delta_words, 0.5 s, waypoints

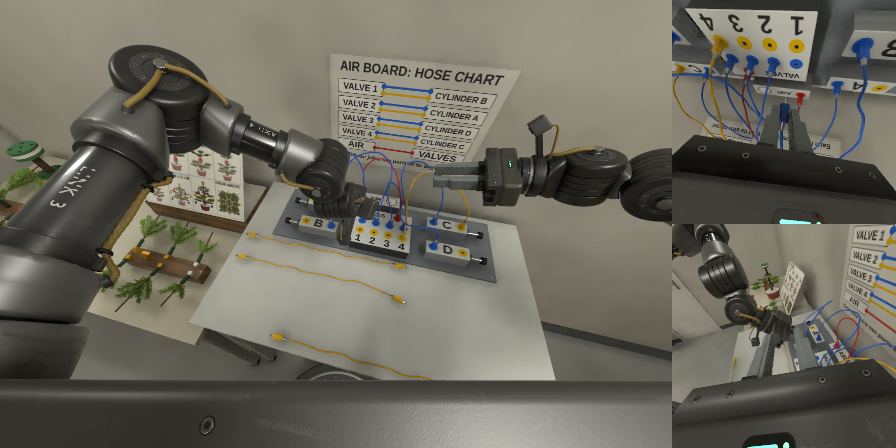R 204 309 354, -90 28 33, 35 1 94, 28. L 75 485 439, 35 71 61, -88 2 48, 14. Base. Head 0 53. Camera 650, 0 80 61, 100 0 0

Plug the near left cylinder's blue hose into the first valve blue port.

R left 1 L right 6 down 72 away 26 tipaway 1 ccw 10 tipleft 1 close 14 B500500500
